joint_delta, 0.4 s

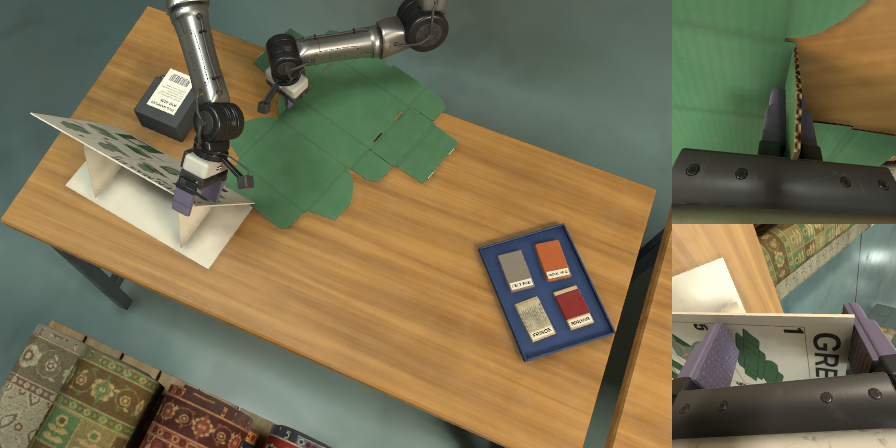R joints 78 -1 -112 38 53 -43 -15, 780 -42 223, 70 -7 -71, 71 -9 70, 94. L joints 18 2 -54 85 15 -94 36, 376 -37 25, 0 1 -100, -31 -95 -1, 3. Torso joints 498. Base. Camera 1195 454 1449, -36 -16 -92, -39 92 -1

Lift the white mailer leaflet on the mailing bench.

R504538475601423480595500 L505493498478502515489497 T498 B500500500
